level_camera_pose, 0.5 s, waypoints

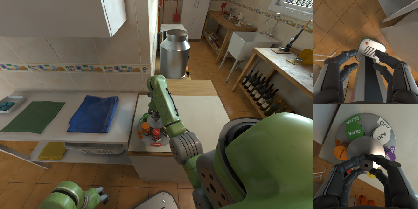R 1 599 456, 0 100 0, 80 0 60, 7, tips 20 -9 145, 18 14 145, -18 13 145, -18 -11 146. L -263 677 26, 0 100 0, 67 0 74, 40, tips 18 28 147, 18 -28 146, -18 -28 146, -18 28 147. Base. Camera 752, 0 74 68, 100 0 0
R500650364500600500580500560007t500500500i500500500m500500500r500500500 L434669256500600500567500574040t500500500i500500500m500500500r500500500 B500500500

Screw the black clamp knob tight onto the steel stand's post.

R500652364500600500580500560000t498510496i501483492m501483492r501517491
